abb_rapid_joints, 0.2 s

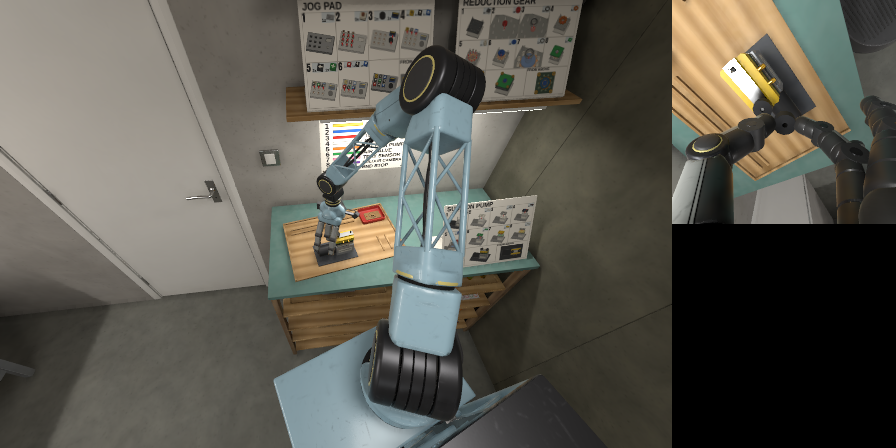R joints 39 49 33 113 -49 34 -103, 646 -129 1064, 0 0 -100, -66 75 0, 20, tips 0 -22 175, 30 95 176, 0 22 177, -30 95 176. Torso joints 768. Camera 10 169 1917, 59 -29 -75, -44 -90 0
MoveAbsJ [38.6,48.7,33.2,112.8,-48.7,33.5,-103.2], vmax, fine, tool0;
g_MoveTo 20.5;
Set_thumb [0.0,-21.9,175.3];
Set_index [30.3,94.5,176.2];
Set_middle [0.0,21.8,177.4];
Set_ring [-30.3,95.0,176.1];
Set_torso [767.8];

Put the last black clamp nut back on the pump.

MoveAbsJ [44.5,51.2,38.1,111.5,-53.6,36.9,-124.6], vmax, fine, tool0;
g_MoveTo 5.6;
Set_thumb [0.0,-13.0,172.3];
Set_index [30.3,94.0,176.4];
Set_middle [0.0,6.9,172.1];
Set_ring [-30.3,94.4,176.3];
